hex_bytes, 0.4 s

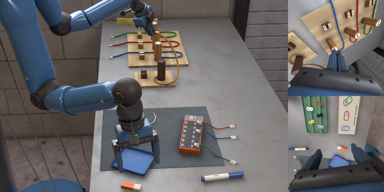R -20 774 875, 12 99 -7, -96 10 -26, 94. L 28 758 1738, 36 89 29, 44 -44 78, 6. Base. Camera 1769, 0 54 84, 100 1 0

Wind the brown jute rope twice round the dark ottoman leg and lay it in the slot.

800800800800800800000AFD58A6CD8AB847339FFF800800800
